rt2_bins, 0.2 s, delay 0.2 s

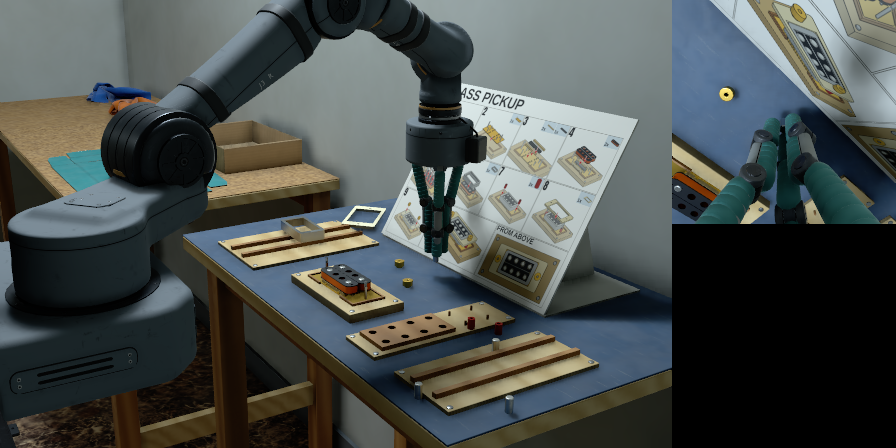R 635 185 51, 0 0 -100, 100 -4 0, 8. Base. Camera -104 -839 493, 46 83 -31, 88 -48 -1

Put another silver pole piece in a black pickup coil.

0 96 126 130 128 128 128 255 128 128 128
